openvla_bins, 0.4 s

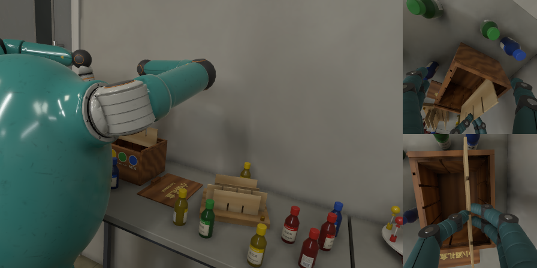R -259 -39 1185, -24 87 44, 43 -31 85, 0, tips 0 -8 145, 12 7 147, -12 7 146. L -417 -62 1163, 16 95 28, 0 -28 96, 126, tips 0 75 145, 12 -74 147, -12 -74 147. Base. Camera 541, 12 -95 -29

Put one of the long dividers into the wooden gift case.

123 165 139 130 126 129 0 128 128 128 128 128 128 128 128 128 128 128 128 128 128 128 255 128 128 128 128 128 128 128 128 128 128 128 128
